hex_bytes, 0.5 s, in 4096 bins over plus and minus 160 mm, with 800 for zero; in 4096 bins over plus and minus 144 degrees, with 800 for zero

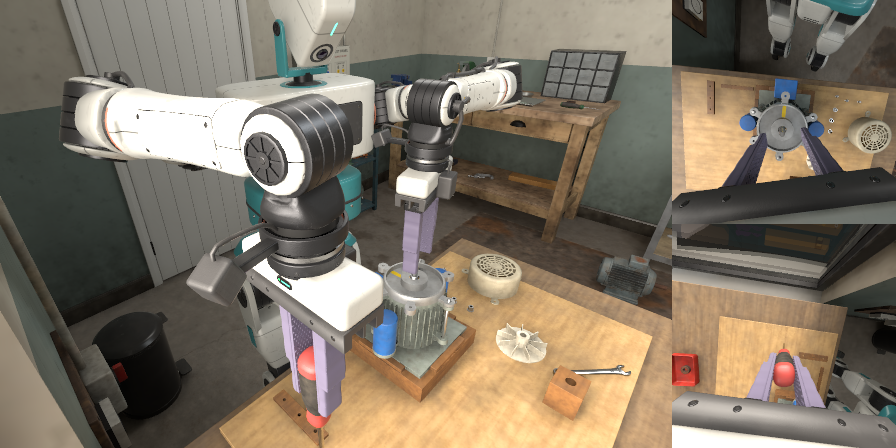R -28 337 255, 0 100 0, -70 0 71, 28. L 135 371 545, 0 100 0, 52 0 86, 62. Base. Camera 597, -1 49 87, 100 2 0

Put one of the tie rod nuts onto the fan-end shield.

800800800800800800FF47C8D0B77B7FF8046B4DB2800800800
